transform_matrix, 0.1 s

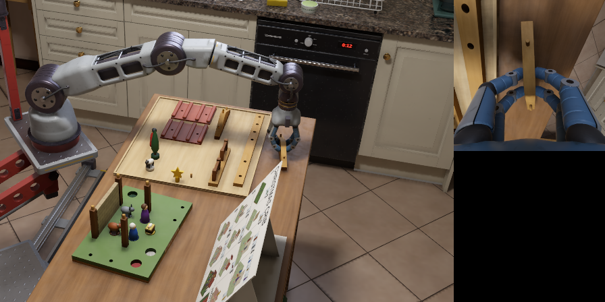R 898 -472 45, 0 0 -100, 84 -55 0, 12, tips 18 -14 146, 18 14 146, -18 15 146, -18 -13 146. Base. Camera -266 -1791 1253, 47 66 -58, 83 -55 5
matrix: 0.547 0.837 0.000 0.898 0.837 -0.547 -0.002 -0.472 -0.002 0.001 -1.000 0.045; gripper: 0.012; thumb: 0.018 -0.014 0.146; index: 0.018 0.014 0.146; middle: -0.018 0.015 0.146; ring: -0.018 -0.013 0.146
base: 0.000 0.000 0.000

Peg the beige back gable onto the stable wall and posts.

matrix: 0.547 0.837 0.000 0.893 0.837 -0.547 -0.002 -0.473 -0.002 0.001 -1.000 0.080; gripper: 0.000; thumb: 0.018 0.008 0.135; index: 0.018 -0.017 0.129; middle: -0.018 -0.016 0.129; ring: -0.018 0.016 0.129
